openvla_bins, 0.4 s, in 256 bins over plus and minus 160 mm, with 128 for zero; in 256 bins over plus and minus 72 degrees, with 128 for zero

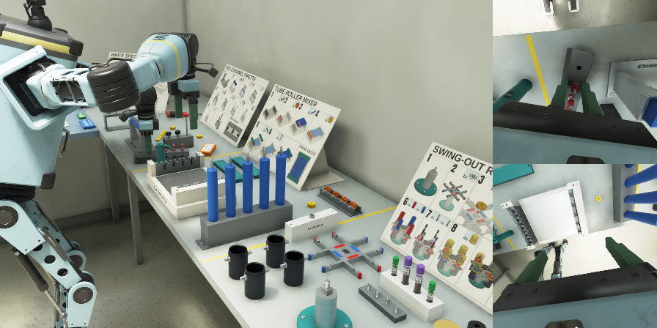R -174 -129 1410, 0 93 38, 45 34 -82, 110. L -375 -60 1878, -1 92 39, -17 -38 91, 26. Base. Camera 1508, 0 -93 -38

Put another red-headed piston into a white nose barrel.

128 128 128 128 128 128 255 127 128 128 128 128 128 1 128 128 128
